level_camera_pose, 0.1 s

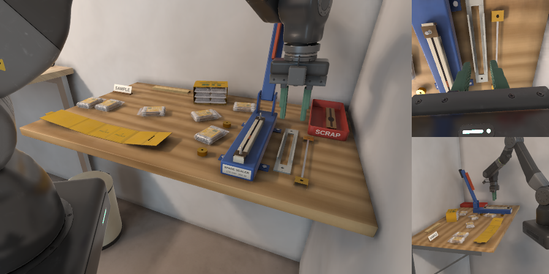R 204 209 505, 6 100 -2, 92 -6 -39, 33. Base. Camera 309, 0 47 88, 100 -1 0
R551552376506600498592494461033 B500500500

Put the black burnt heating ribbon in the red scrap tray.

R539552368504600498592495460033
